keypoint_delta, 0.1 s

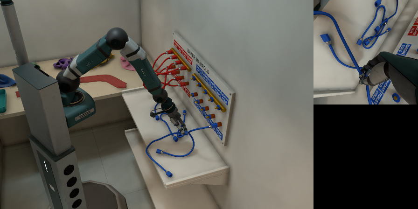R 132 1121 1283, 48 62 -62, 28 56 78, 15, tips 10 32 126, 23 61 128, 3 64 129. Base. Camera 2046, 0 59 81, 100 0 0

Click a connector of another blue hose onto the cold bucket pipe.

R507465499532495521516483496t504531489i498484495m501484493 B500500500
